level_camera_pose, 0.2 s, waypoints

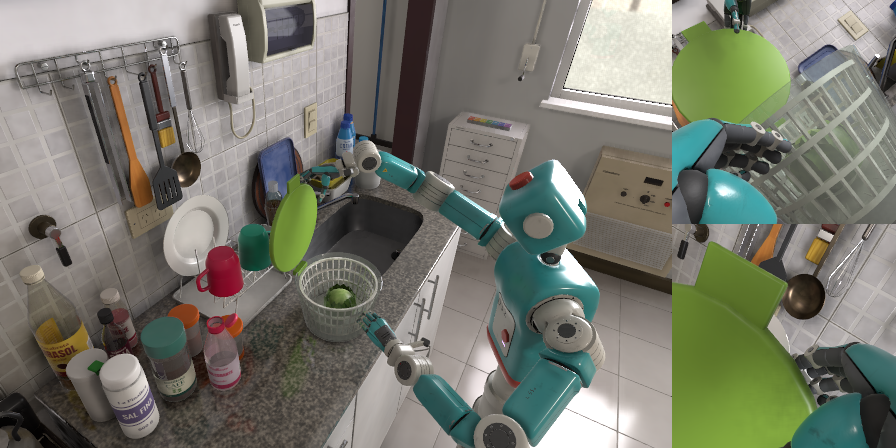R -51 494 866, -46 81 -37, -88 -34 34, 52, tips 10 0 82, 14 62 83, 3 62 83, -8 63 80, -18 62 71. L 110 735 670, -25 66 71, 50 72 -48, 52, tips 10 0 82, 14 -61 83, 3 -62 83, -8 -62 80, -18 -62 71. Camera 818, 2 56 83, 100 -3 0
R487623466454581463412466534052t500500500i500500500m500500500r500500500l500500500 L527684418475566571550572452052t500500500i500500500m500500500r500500500l500500500

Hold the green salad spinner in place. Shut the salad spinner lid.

R492625464459583463410468529052l500501500 Ll500498499
